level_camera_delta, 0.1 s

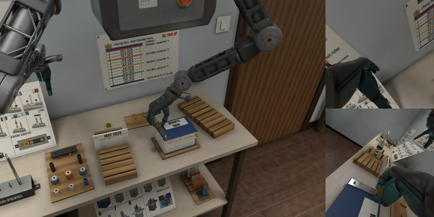R -17 802 927, 0 100 0, -97 0 -25, 17, tips 17 32 124, 23 62 125, 7 65 125, -10 42 56. L -463 620 954, 0 100 0, 39 0 -92, 96, tips 15 12 123, 21 -106 124, 4 -106 125, -13 -107 122. Base. Camera 915, 0 61 79, 100 0 0

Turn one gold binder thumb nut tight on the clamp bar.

R499499505501516500498t499500500i500501500m500501500r500499501 L500500501500500500500
